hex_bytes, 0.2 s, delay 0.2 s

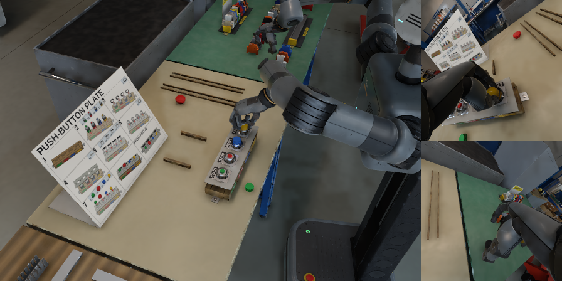R 217 837 1362, -1 100 1, -44 -1 90, 29, tips 17 15 108, 27 77 109, 6 44 75, -13 40 66. L 113 900 982, -4 100 0, 99 4 -10, 18, tips 16 -30 123, 25 -64 124, 6 -64 124, -13 -42 57. Base. Camera 991, 0 71 71, 100 0 0

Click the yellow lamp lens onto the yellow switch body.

7FC7FE7FC800800800B478008008008008008008008008008008008007FE801809800800800F87800800800800800800800800800800800800800800800
